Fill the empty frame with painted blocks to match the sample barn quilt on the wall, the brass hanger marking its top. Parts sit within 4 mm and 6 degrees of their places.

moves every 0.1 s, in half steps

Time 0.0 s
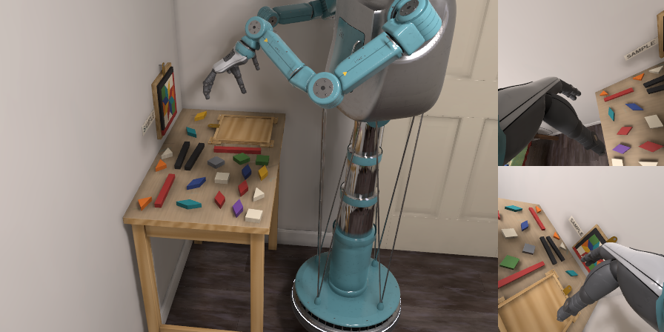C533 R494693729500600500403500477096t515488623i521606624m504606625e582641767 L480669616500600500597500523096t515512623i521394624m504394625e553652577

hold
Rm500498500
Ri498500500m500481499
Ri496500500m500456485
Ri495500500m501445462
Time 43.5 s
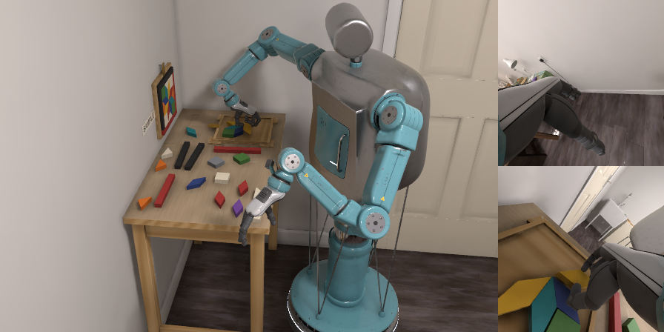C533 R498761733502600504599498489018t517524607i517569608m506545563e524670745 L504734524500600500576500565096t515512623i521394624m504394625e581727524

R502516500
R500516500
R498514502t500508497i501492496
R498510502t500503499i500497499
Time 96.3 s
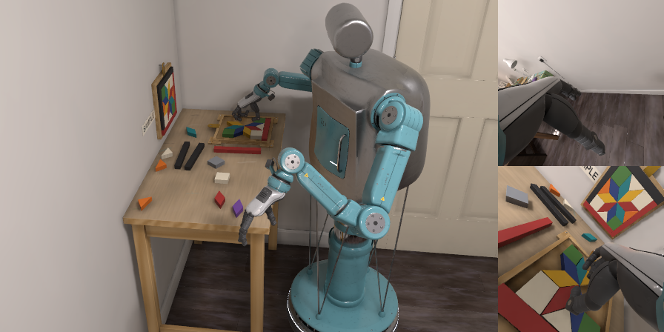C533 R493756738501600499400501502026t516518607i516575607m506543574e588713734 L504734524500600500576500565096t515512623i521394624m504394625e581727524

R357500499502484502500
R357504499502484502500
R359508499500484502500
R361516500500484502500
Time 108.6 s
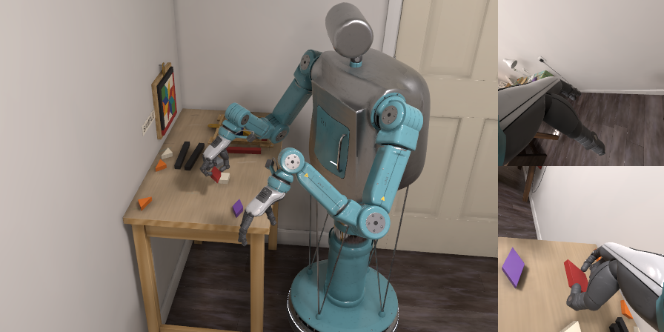C533 R468748621500600499415500447018t517523607i518568608m506544563e524737685 L504734524500600500576500565096t515512623i521394624m504394625e581727524

R469530589500486500500e527504562
R467526605500486500500e526498568
R467522621500486500500e525492574
R470516637500488500500e527484580
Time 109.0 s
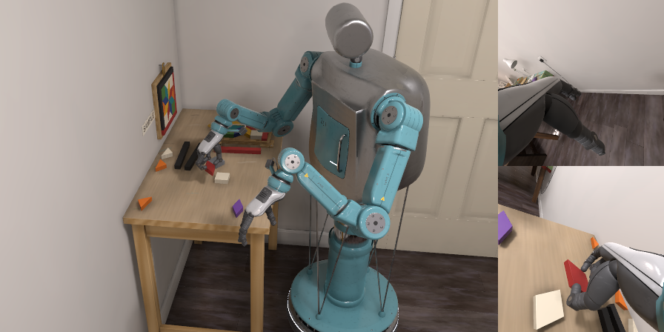C533 R462754643501600499422500438018t517523607i518568608m506544563e530737700 L504734524500600500576500565096t515512623i521394624m504394625e581727524

R476508652500490500500e528476584
R487502664500492500500e534470589
R500500667
R515500665
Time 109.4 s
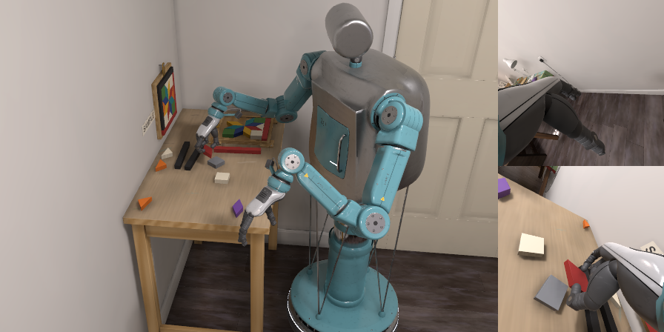C533 R459755678501600498425500434018t517523607i518568608m506544563e538731719 L504734524500600500576500565096t515512623i521394624m504394625e581727524

R531500659500502498500
R547502651500504498500
R560502640e575472545
R571500629502504498500e578472536
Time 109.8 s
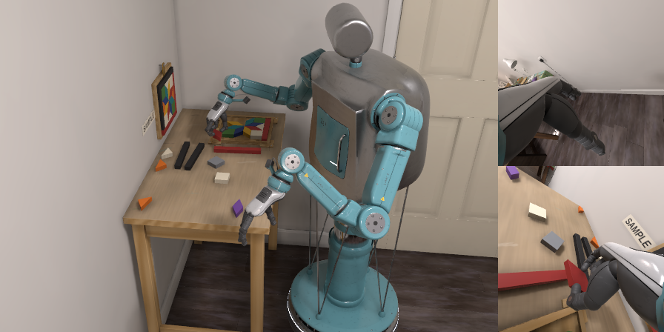C533 R468755710501600498424499435018t517523607i518568608m506544563e553724731 L504734524500600500576500565096t515512623i521394624m504394625e581727524

R578496622502506498500e577474527
R585492613500506498500e574476519
R586486603500506498500e569474516
R582478592e559470515
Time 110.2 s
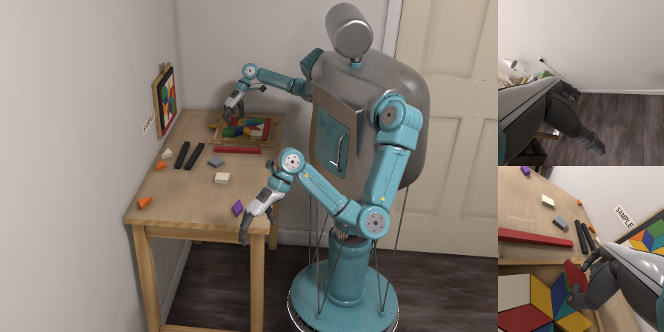C533 R485753735500600498422499438018t517523607i518568608m506544563e569719736 L504734524500600500576500565096t515512623i521394624m504394625e581727524

R575474579e549470514
R569470567500502496500e541470513
R558470555e533472510
R545472542e525476509
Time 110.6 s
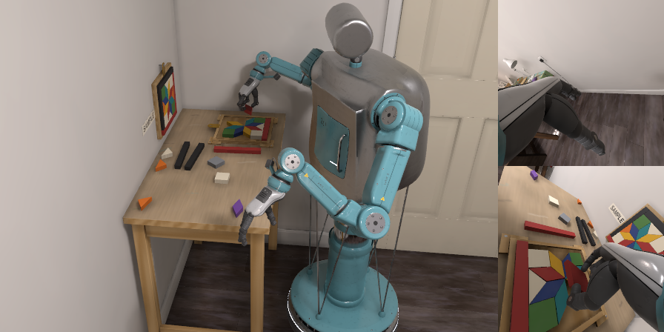C533 R500746750501600498421500439018t517523607i518568608m506544563e578712738 L504734524500600500576500565096t515512623i521394624m504394625e581727524

R533478530e517480508
R520486518e511486505
R509494509
hold
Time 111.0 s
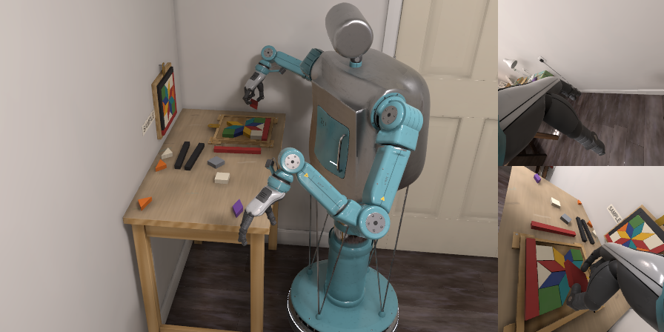C533 R505743755502600498421500439018t517523607i518568608m506544563e581709740 L504734524500600500576500565096t515512623i521394624m504394625e581727524

hold
R498502500
R492510499
R482522502
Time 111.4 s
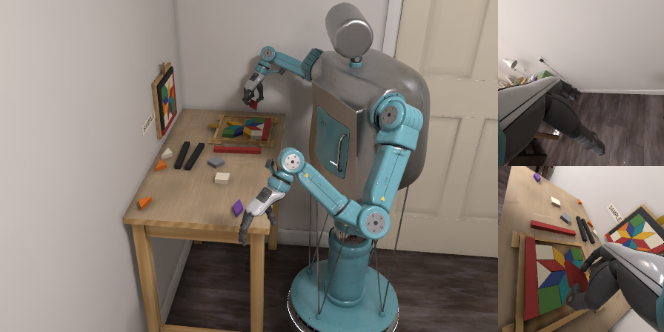C533 R503744755502600498421500439018t517523607i518568608m506544563e580710740 L504734524500600500576500565096t515512623i521394624m504394625e581727524

R465544504
R453560506
R449562506
R455554505
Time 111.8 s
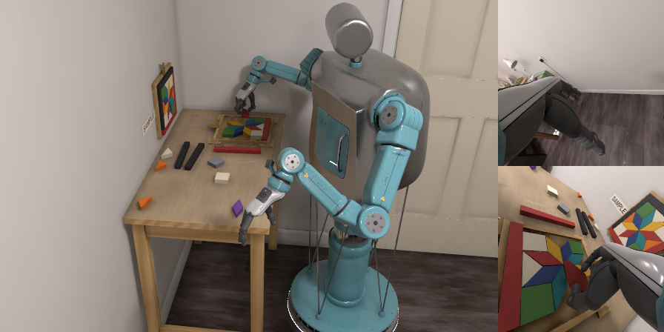C533 R494756756502600498421500439018t517523607i518568608m506544563e572712740 L504734524500600500576500565096t515512623i521394624m504394625e581727524

R471536503
R486520502
R494508501
hold
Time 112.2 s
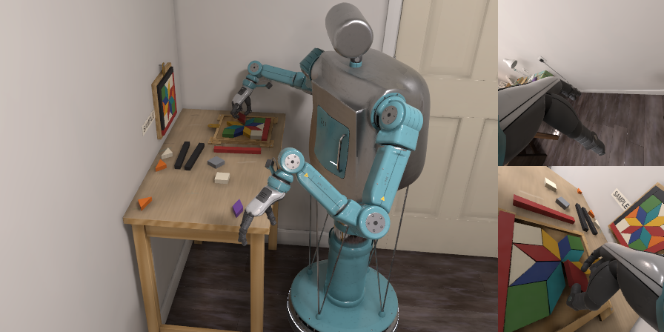C533 R491760757502600498421500439018t517523607i518568608m506544563e568713740 L504734524500600500576500565096t515512623i521394624m504394625e581727524

hold
hold
R502502498500504502500
R500506498502506504500
R500512498
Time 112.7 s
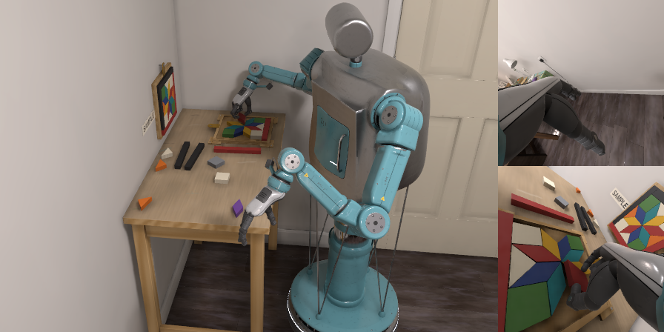C533 R491761756500600499419499441018t517523607i518568608m506544563e569714739 L504734524500600500576500565096t515512623i521394624m504394625e581727524

R500516498
R502516498
R502514498
R502510498
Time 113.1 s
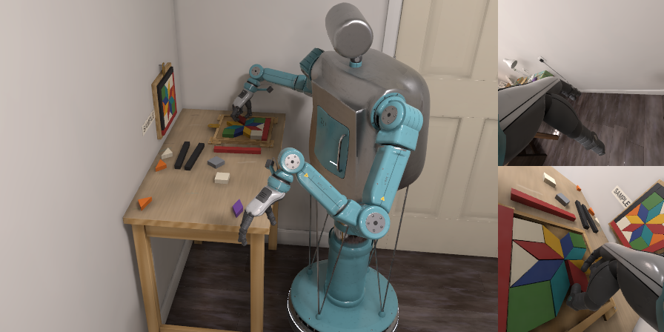C533 R491764756500600499419499441018t517523607i518568608m506544563e569716738 L504734524500600500576500565096t515512623i521394624m504394625e581727524

R500506496t499508497i501491497
Rt500503499i500497499
R500502498t500499500i500501500
Rt500498500
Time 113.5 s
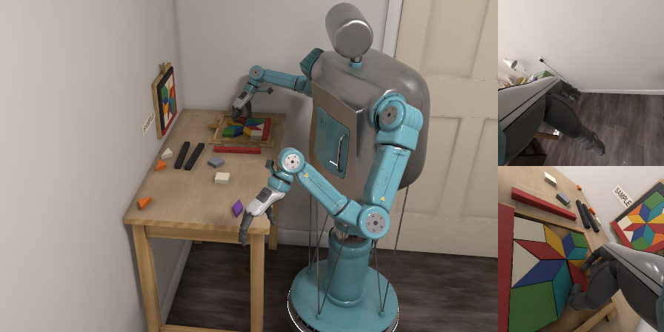C533 R491765755500600499419499441018t517523607i517568608m506544563e570716738 L504734524500600500576500565096t515512623i521394624m504394625e581727524

Rt500497500i500502500
Ri500504500m500499503
Rt500500499i499503500m500500506
Rm500500506
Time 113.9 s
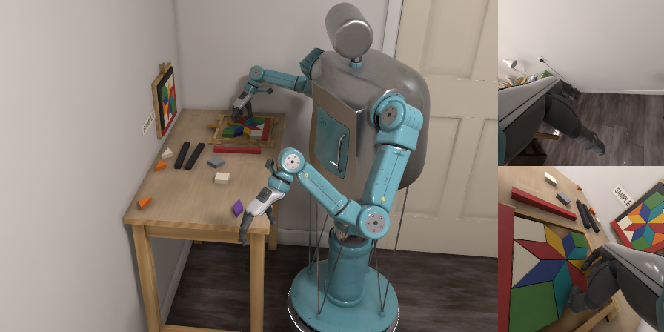C533 R491765755500600499419499441022t517520607i517572608m506544566e570716738 L504734524500600500576500565096t515512623i521394624m504394625e581727524

R500492500m500500506
R500482498t499498500i499503500m500500505
R495472489500502500500t498492503i498508502m500500504
R487468474502506498500t499491505i499509504
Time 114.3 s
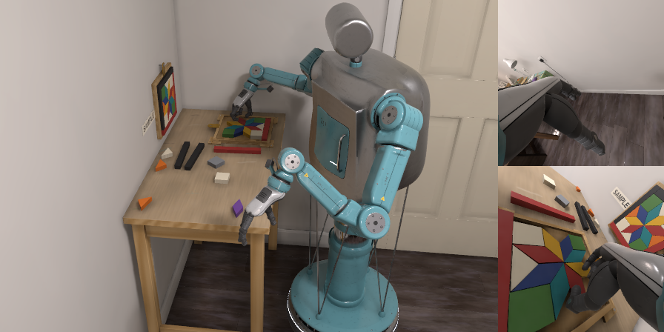C533 R491761754500600499419499441026t516519607i516575609m506544573e570715738 L504734524500600500576500565096t515512623i521394624m504394625e581727524

R478470451502512498500t499494504i499506503
R467476426500516500500
R456486396500520500500
R448496377500526500500
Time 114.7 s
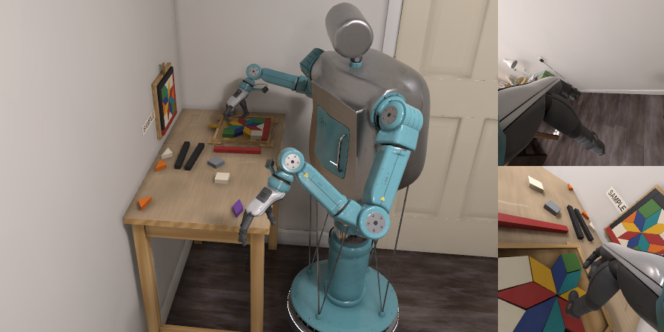C533 R484756739501600500413501451035t515512611i515581612m506544574e571717736 L504734524500600500576500565096t515512623i521394624m504394625e581727524

R449500367500528502500
R456498366500528502500
R464498365498528502500e460542463
R470500363498528500500e454550450
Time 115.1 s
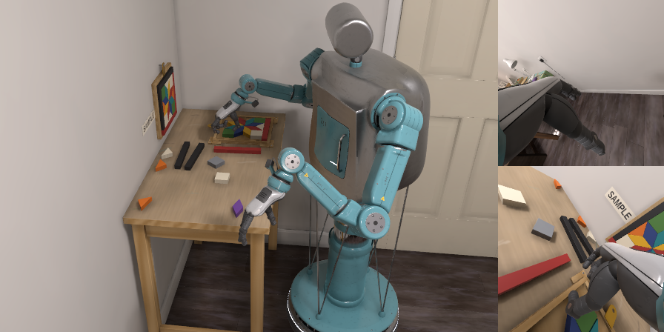C533 R474756710501600501405501470035t515512611i515581612m506544574e565725730 L504734524500600500576500565096t515512623i521394624m504394625e581727524

R478502360500528500500e449552440
R484500361500528502500e446552429
R492502360500528502500e448552413
R501506359500528500500
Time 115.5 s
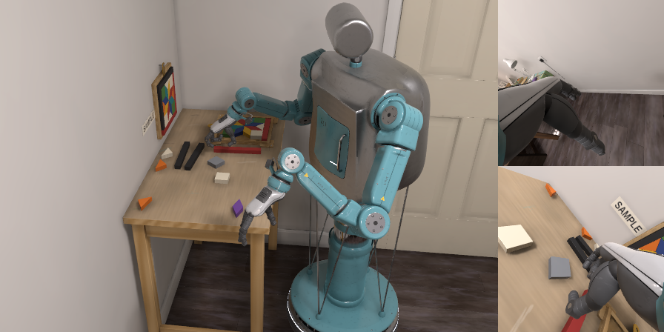C533 R471757680501600501400501491035t515512611i515581612m506544574e553736715 L504734524500600500576500565096t515512623i521394624m504394625e581727524

R506512362498528500500
R510518368500526500500
R509518392500520500500
R507516420500514502500e487510444
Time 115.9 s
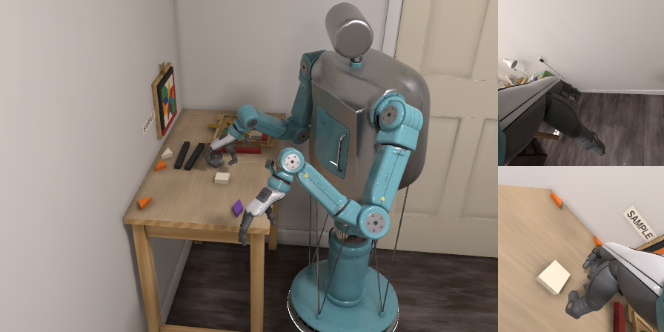C533 R472760652501600500400501510035t515512611i515581612m506544574e547744692 L504734524500600500576500565096t515512623i521394624m504394625e581727524

R506516452500510500500e488502480
R503516476e490498499
R501510492e498500504
R502504498500500500500e502500504
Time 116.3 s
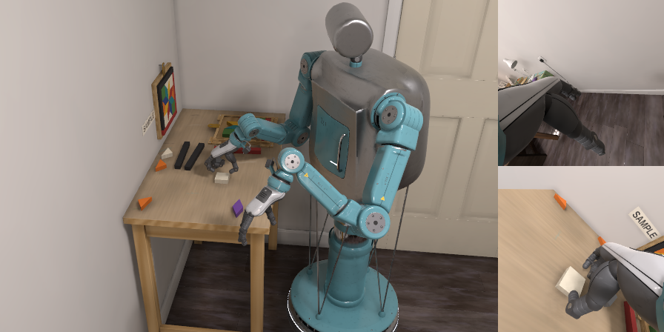C533 R473763645501600500401501514035t515512611i515581612m506544574e545744689 L504734524500600500576500565096t515512623i521394624m504394625e581727524

Re502500502
R500500502
R500502502
R500510502
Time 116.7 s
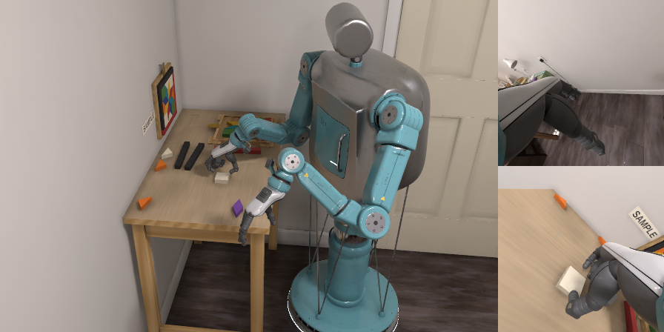C533 R473763645501600500401501515035t515512611i515581612m506544574e545744690 L504734524500600500576500565096t515512623i521394624m504394625e581727524

R500518502498500502500t500501498i500499499
R498524500t500504499i500497499
R500524500t501502497i501498497
R500518500t501504497i501496497
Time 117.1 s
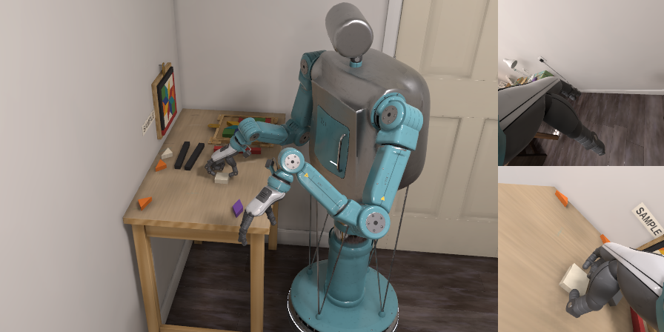C533 R473768646500600499401500515031t515515610i515579610m506544574e547744691 L504734524500600500576500565096t515512623i521394624m504394625e581727524

R500510500t501503497i501497497
Rt500504498i500496499
Rt500501499i500499499
Rt500503499i500497499m500500499
Rm500500497
R500498500t500504499i500496499
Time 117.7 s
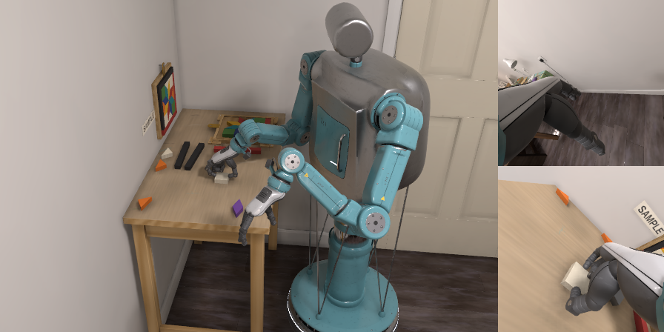C533 R473769646500600499401500515028t516518607i516577607m506544573e548744691 L504734524500600500576500565096t515512623i521394624m504394625e581727524

R500490500t500504499i501495499m500500497
R500478502t500505499i501494499m500500497
R501464512500504500500
R501454528500512500500t500506499i501493498m500500498
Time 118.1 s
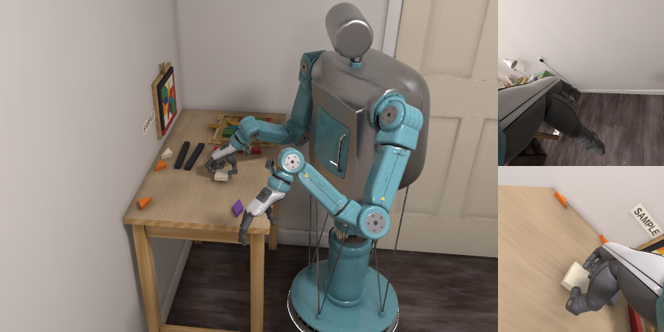C533 R473764647500600499401500516027t516518607i516577608m507544569e547744691 L504734524500600500576500565096t515512623i521394624m504394625e581727524

R503456557498522500500
R506464583498532500500t500508498i501492497m500500498
R509480614498544500500
R508492636498552500500t501509498i501491497m500500498e531496540
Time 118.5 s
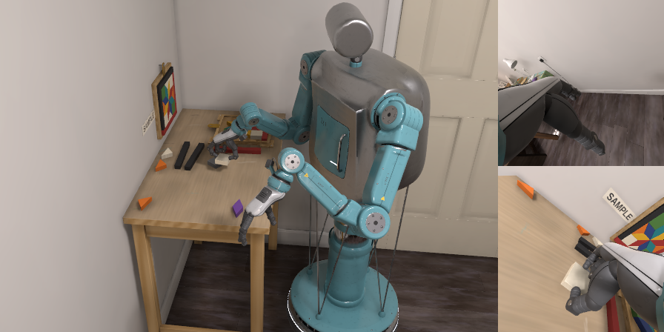C533 R474757664499600497408500538027t516518607i516577608m507544567e549743694 L504734524500600500576500565096t515512623i521394624m504394625e581727524

R511500646500556500500e531494542
R511500648502556500500t501510497i502489497m500501498
R511500646502556500500
R509502646502556500500
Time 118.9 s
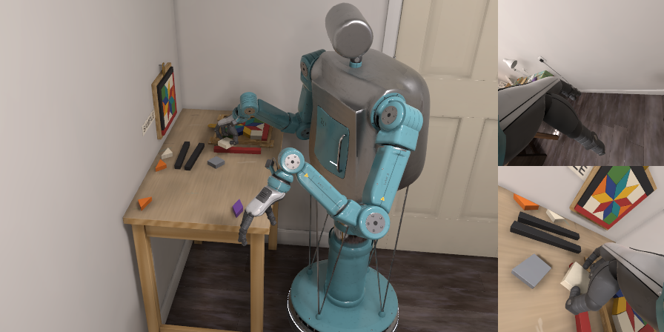C533 R477756695498600497430501572028t517518607i517577608m507545565e556742702 L504734524500600500576500565096t515512623i521394624m504394625e581727524

R509502648502558498500t499511497i501488496m500500498
R511502648502558498500e491490525
R511502648502558500500e485488528
R511504648502556500500e477486525
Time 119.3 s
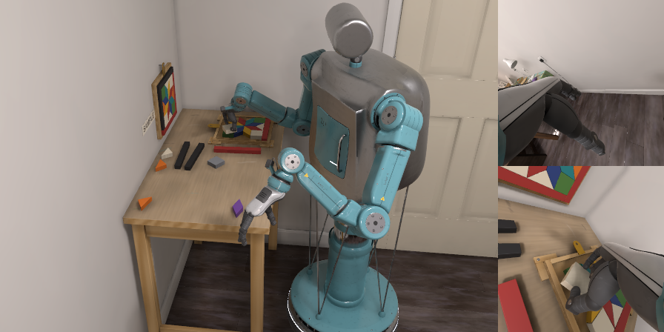C533 R479757727498600498466501594028t516518607i516577608m507545563e554740707 L504734524500600500576500565096t515512623i521394624m504394625e581727524

R509508644502556500500e469486526
R508512636502552500500
R507514612502542498500
R504512581502532498500
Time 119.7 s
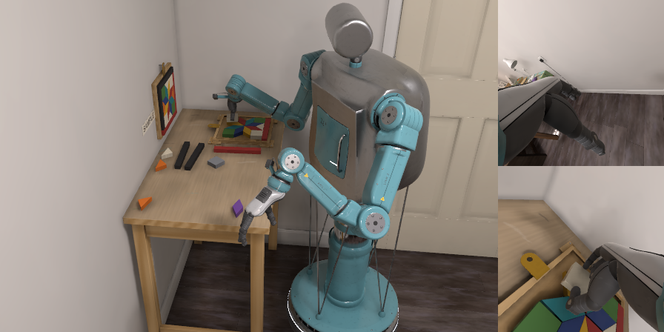C533 R481759755498600499503501600028t516518607i516577608m507545563e547737712 L504734524500600500576500565096t515512623i521394624m504394625e581727524

R502510549502520500500
R501510526502510500500
hold
hold
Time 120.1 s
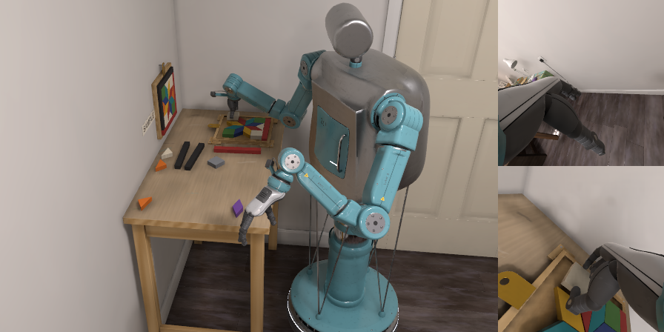C533 R481761762498600500513501599028t516518607i516577608m507545563e544736713 L504734524500600500576500565096t515512623i521394624m504394625e581727524

hold
R500500500
R500500500500500502500
R498502500501500506500
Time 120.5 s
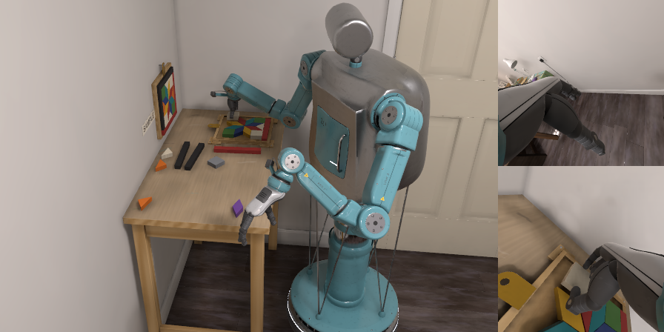C533 R481761762497600500513501599028t516518607i516577608m507545563e545736713 L504734524500600500576500565096t515512623i521394624m504394625e581727524

R498504498501500510500
R500510498
R500514498
R500514500
